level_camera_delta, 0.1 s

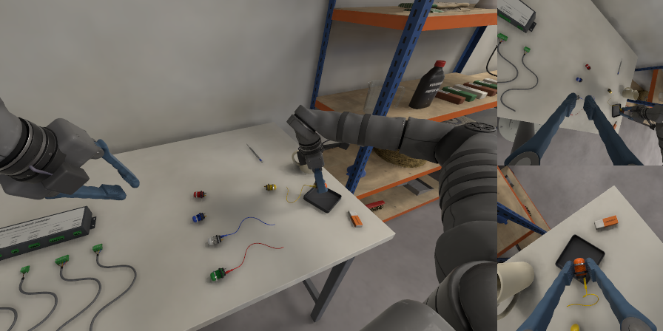R 243 518 549, 36 93 -1, -5 1 -100, 23. L -233 287 302, 15 83 53, 71 -46 53, 16. Camera 589, 0 62 78, 100 0 0

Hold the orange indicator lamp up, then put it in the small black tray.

R501502500500500500477 L500500500
